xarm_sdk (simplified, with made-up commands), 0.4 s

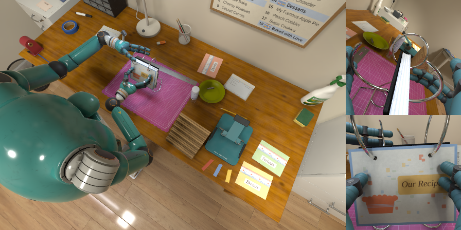R 465 9 154, 99 5 -14, 5 -100 0, 100, tips 0 -59 146, 12 58 147, -12 58 146. L 534 45 213, 11 -99 -7, -84 -13 53, 126, tips 0 75 146, 12 -74 147, -12 -74 147. Base. Camera 122 -444 948, 28 20 -94, 55 -84 -1
right.set_servo_cartesian([465.0, 9.5, 154.2, 179.2, -81.7, 3.7])
right.set_gripper_position(673)
right.move_thumb(0.0, -59.0, 145.8)
right.move_index(11.5, 57.8, 146.8)
right.move_middle(-11.5, 58.1, 146.5)
left.set_servo_cartesian([534.0, 44.6, 212.7, 97.6, -58.0, 0.0])
left.set_gripper_position(850)
left.move_thumb(0.0, 75.0, 145.6)
left.move_index(11.5, -74.4, 146.7)
left.move_middle(-11.5, -74.0, 146.7)
base.move(0.0, 0.0, 0.0)

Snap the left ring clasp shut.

right.set_servo_cartesian([464.9, 9.4, 154.1, 179.2, -81.7, 3.7])
right.move_thumb(0.0, -59.2, 146.0)
right.move_index(11.5, 58.4, 146.8)
right.move_middle(-11.5, 58.2, 146.7)
left.set_servo_cartesian([532.3, 43.8, 212.7, 97.3, -60.6, 0.4])
left.set_gripper_position(776)
left.move_thumb(0.0, 65.0, 145.6)
left.move_index(11.5, -63.9, 146.7)
left.move_middle(-11.5, -64.0, 146.7)
base.move(-0.1, 0.0, 0.0)
